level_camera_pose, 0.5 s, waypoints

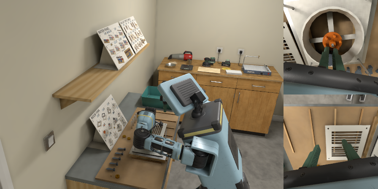R 208 957 1800, -1 100 -2, -3 -2 -100, 60. L 69 1026 1486, -2 100 1, -56 0 -83, 11. Base. Camera 1141, 1 42 91, 100 -2 0
R552739700499600498497498400060 L517757622498600501444500417011 B500500500

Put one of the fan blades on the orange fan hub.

L517756622498600501444500417026
